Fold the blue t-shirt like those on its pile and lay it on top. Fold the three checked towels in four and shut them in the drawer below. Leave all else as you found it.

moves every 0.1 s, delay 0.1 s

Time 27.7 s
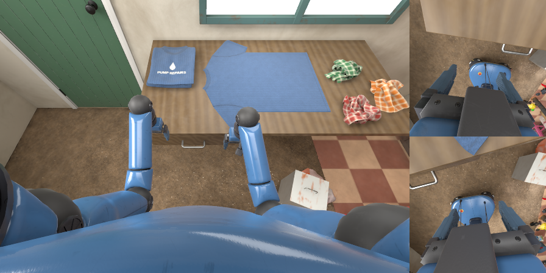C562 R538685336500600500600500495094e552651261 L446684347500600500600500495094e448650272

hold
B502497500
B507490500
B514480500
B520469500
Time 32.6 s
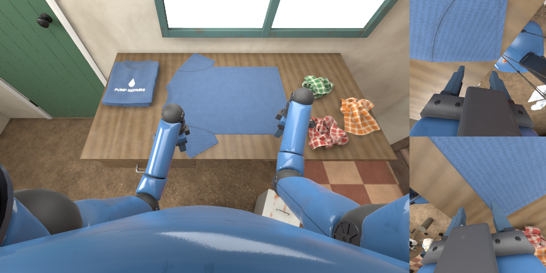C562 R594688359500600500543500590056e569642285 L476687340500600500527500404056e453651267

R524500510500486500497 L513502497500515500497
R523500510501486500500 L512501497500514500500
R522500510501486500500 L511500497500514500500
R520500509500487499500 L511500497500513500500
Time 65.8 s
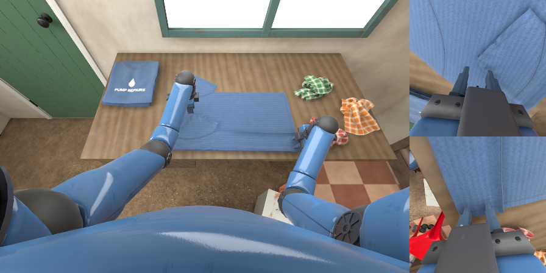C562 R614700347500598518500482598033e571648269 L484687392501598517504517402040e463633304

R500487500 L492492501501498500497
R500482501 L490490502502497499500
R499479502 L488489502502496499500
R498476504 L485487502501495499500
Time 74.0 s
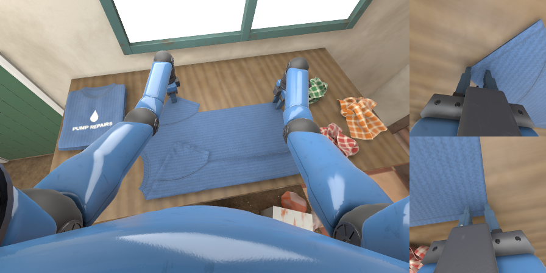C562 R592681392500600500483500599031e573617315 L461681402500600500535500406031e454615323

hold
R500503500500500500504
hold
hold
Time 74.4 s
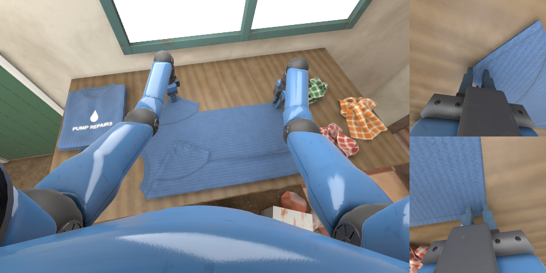C562 R592681392500600500483500599024e573617314 L461681402500600501536500407024e454615323

R499503500500500500494 L500503500499501500494
hold
R500503500500500501493
hold
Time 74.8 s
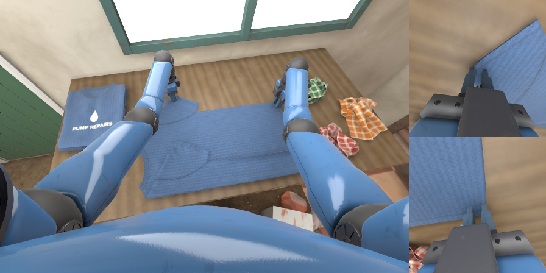C562 R592681392500600500483500599018e573617314 L461681402500600500535500406018e454615323

hold
R500503500500500500495 L500503500500500500495
hold
R499503500500500500497 L500503499500500501497
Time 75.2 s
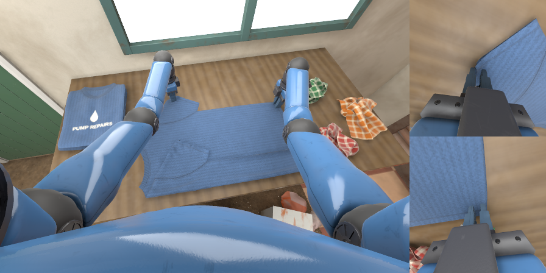C562 R592681392500600500483500599014e573617314 L461681402500600500535500406013e454615323

hold
hold
R500503500499500500497
R500503500499500500496 L500503500499500500497
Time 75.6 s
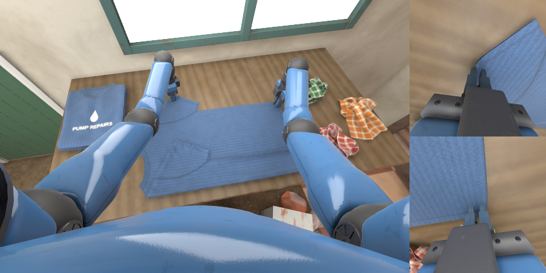C562 R592681392500600500483500599007e573617315 L461681402500600501535501406011e455615323

hold
R499503500500500501503
R499503500500500501494 L500503500500500500494
R500503500500500500500
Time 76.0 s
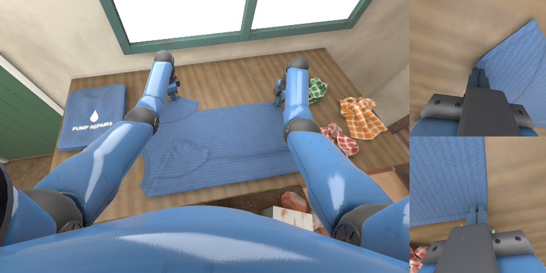C562 R592681392500600500483500599007e573617315 L461681402500600500535500406002e454615323

hold
hold
hold
hold
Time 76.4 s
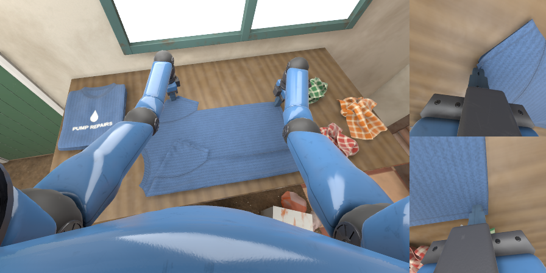C562 R592681392500600500483500599000e573617315 L461681402500600500535500406002e455615323

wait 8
R500497499
R500492499500500500510
R500492500500500500507
R499494499500500500520
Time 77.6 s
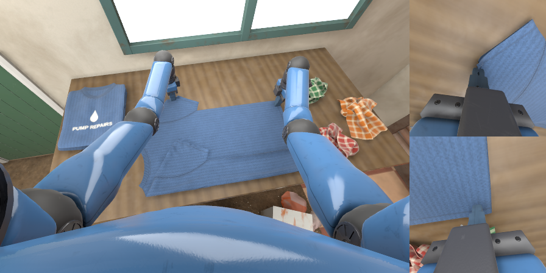C562 R592679391500600500483500599000e573618314 L461681402500600500535500406002e454615323

R500497498
R500500498500500500533
R501500498
R500500497500500500519
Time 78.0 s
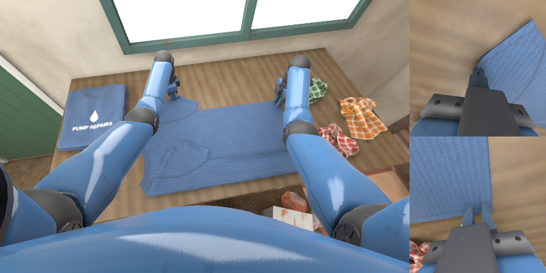C562 R592678390500600500483500599034e573619313 L461681402500600500535500406002e454615323

R500501497
hold
R500502500
R500503501
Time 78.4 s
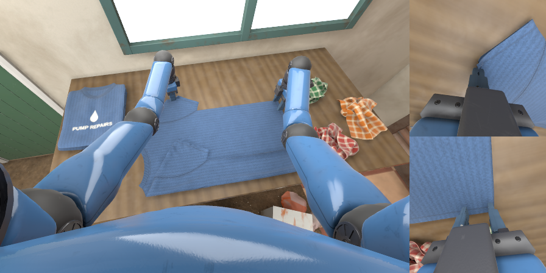C562 R592678389500600500483500599045e573620312 L461681402500600500535500406002e454615323

R500503501
hold
R500500500
hold
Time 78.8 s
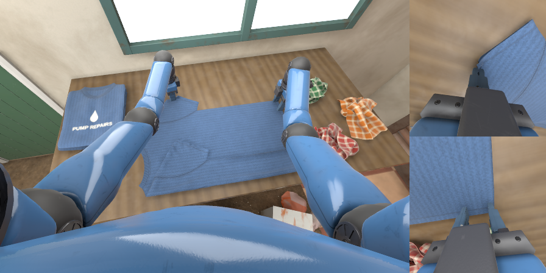C562 R592679389500600500483500599045e573620312 L461681402500600500535500406002e454615323

hold
R500502500
R500504500
R500505501
R500506501
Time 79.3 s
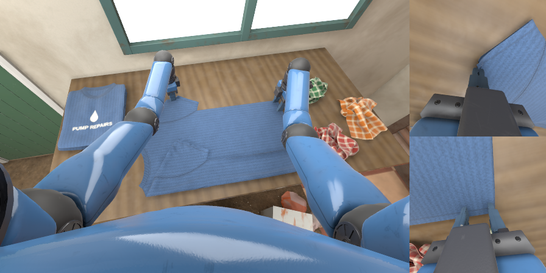C562 R593680389500600500483500599045e573620312 L461681402500600500535500406002e454615323

R500505501
R499504500
R499504500
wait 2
R500504500499500501494
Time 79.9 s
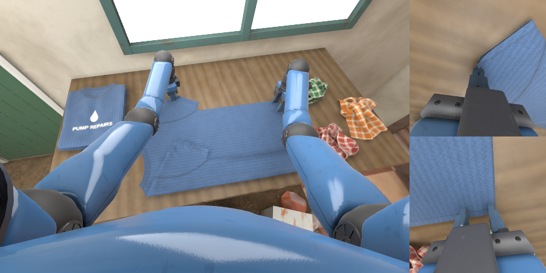C562 R593681390501600500483500599045e573620312 L461681402500600500535500406002e455615323

hold
R499504500500500500500
hold
hold
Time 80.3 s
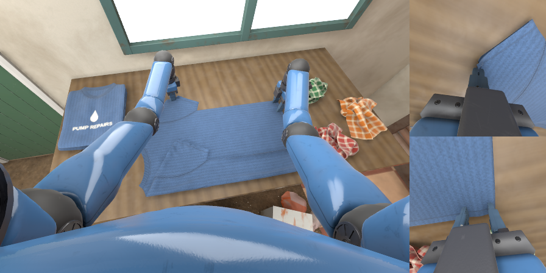C562 R593681390500600500483500599040e573620312 L461681402500600500535500406002e455615323

R500504500
R500504500500500501496
hold
hold
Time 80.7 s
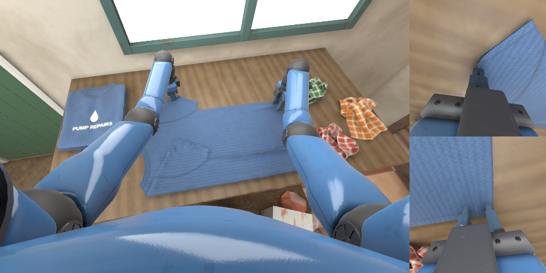C562 R593681390500600500483500599036e573620312 L461681402500600500535500406002e455615323

hold
R500504500500500500495
hold
hold
hold
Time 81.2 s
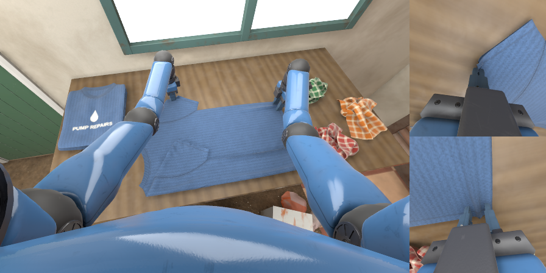C562 R593681390500600500483500599032e573620312 L461681402500600500535500406002e455615323

R500504500499500500495
hold
hold
hold
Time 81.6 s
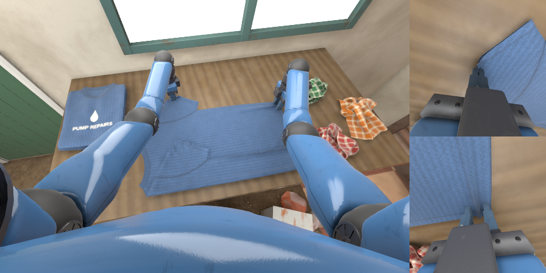C562 R593681390500600500483500599027e573619313 L461681402500600500535500406002e455615323

R500504500500500500495
hold
hold
hold
R500504499500500500496
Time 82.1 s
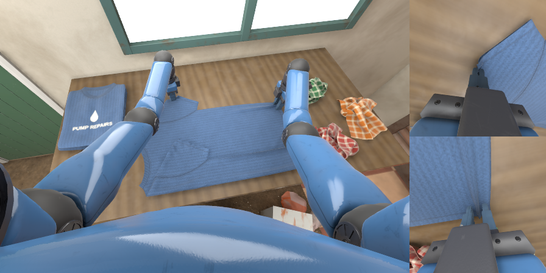C562 R593681390500600500483500599022e573619313 L461681402500600500535500406002e455615323

hold
hold
hold
R499504500500500501494
hold
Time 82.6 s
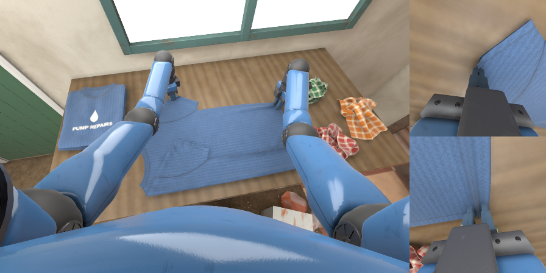C562 R593681390500600500483500599014e573620312 L461681402500600500535500406002e455615323

hold
R500504499499500500500
R500504499499500500496
hold
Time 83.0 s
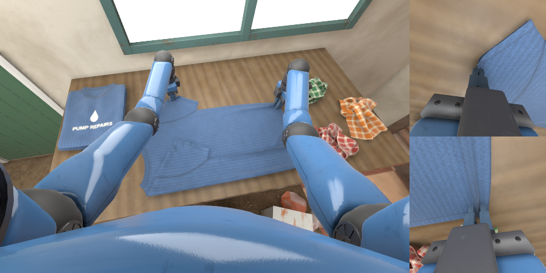C562 R593681390500600500483500599010e573620313 L461681402500600500535500406002e455615323

hold
hold
R500504500500500500497
hold
hold
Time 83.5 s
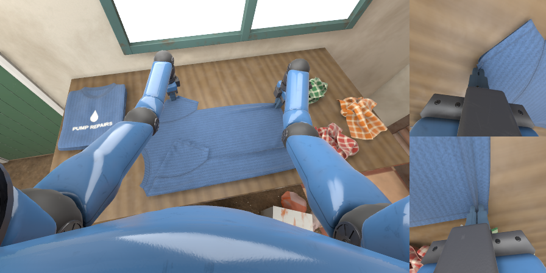C562 R593681390500600500483500599006e573620312 L461681402500600500535500406002e455615323

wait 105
R500502499 L500498499501500500500
R500501499 L500494499502501500500
R500500499 L500490499502501501500
R500498499 L501487498502501501500
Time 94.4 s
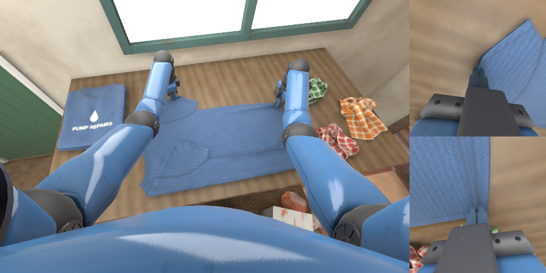C562 R593681389500600500483500599006e573620312 L461679402500600502534502406002e455618320

R500497499 L501486497503501501500
R500496499 L501486496503501501500
R500496498 L501486495503502501500
R500496498 L501485494504502500500
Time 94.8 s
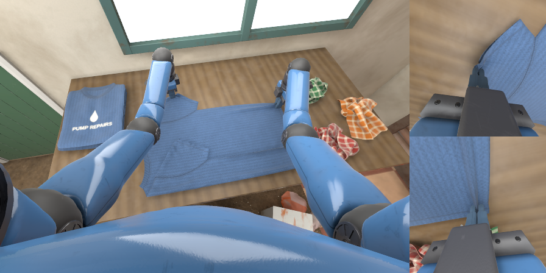C562 R592680389500600500483500599006e573621311 L462673400498600507533507406002e455622317

R500496498 L501485493504501500500
R500495498 L501485492503502501500
R501495498 L502485491504502501500
R501496497 L502485490504502501500
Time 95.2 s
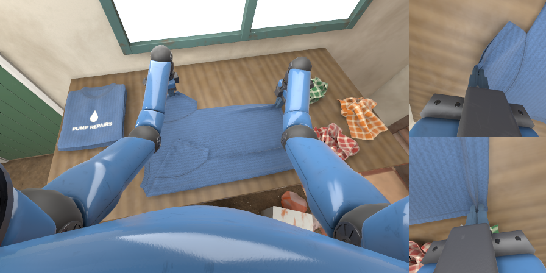C562 R593678388500600500483500599006e573621310 L462667397498599512530512405002e455627312

R501496496 L502484488504502501500
R501496496 L503483485504502501500
R501496495 L503484481504502501500
R501496495 L504484479505502501500
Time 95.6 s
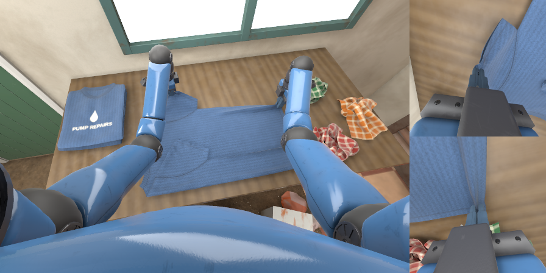C562 R593676387500600500483500599006e573623309 L463659391497598519527519406002e455633305

R501496495 L505485477505502502500
R501496494 L505487476505502502500
R501496493 L505488475505502501500
R501496494 L505489473505502501500
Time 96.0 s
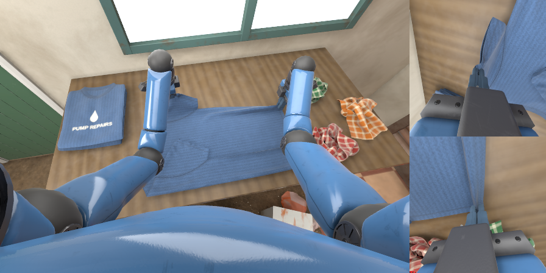C562 R593675384500600500483500599006e573625307 L465653381496596527523528407002e456639296

R501497493500499500500 L505491471505502501500
R501497493 L505493473505502501500
R501498496 L504496484
hold
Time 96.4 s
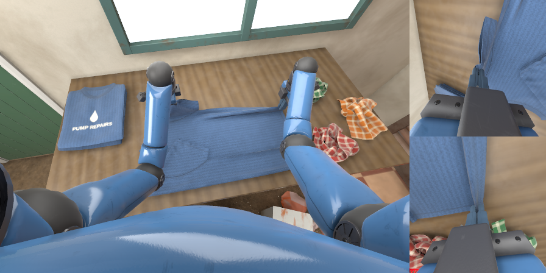C562 R594673382500600500482500598006e573627305 L467649370495594535520535409002e457644288

L500500500500500500500
hold
L500500500
hold
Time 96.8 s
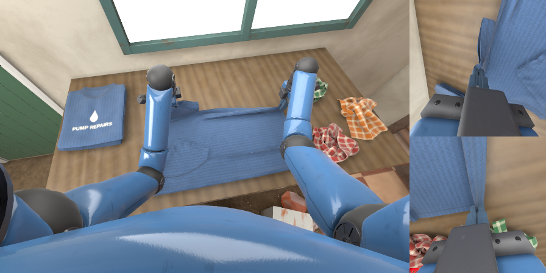C562 R594673381500600500482500598006e573627305 L468649369495594535520535409002e457644287

hold
R500499499
hold
hold
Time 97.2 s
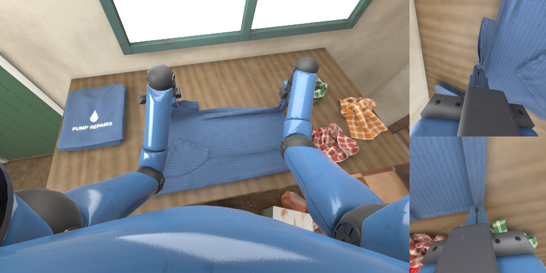C562 R594673381500600500482500598006e573627305 L468649369495594535520535409002e457644287

hold
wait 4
R500499498 L501499495506501501500
R500499496 L502499491511502503500
R500499495 L502498488513502503500
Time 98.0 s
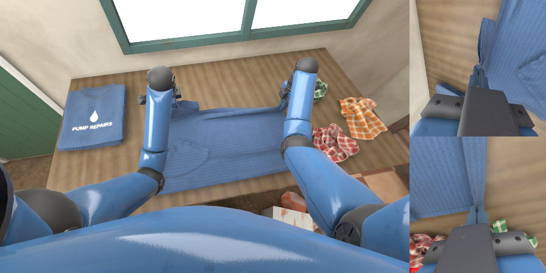C562 R594673381500600500482500598006e573627304 L468649368495591540519541411002e456646281

R501498496 L501497489512501502500
L501499494508501501500
R500500500 L500500499
hold
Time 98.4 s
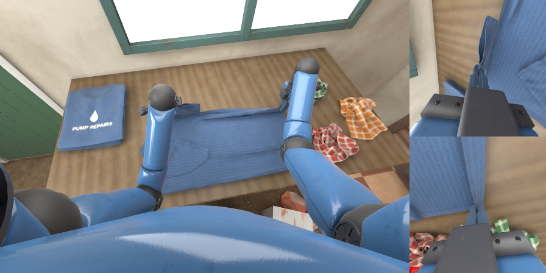C562 R594673380500600500482500598006e573628304 L468649365493584553516553417002e455649274

L500500500
hold
hold
L500499499
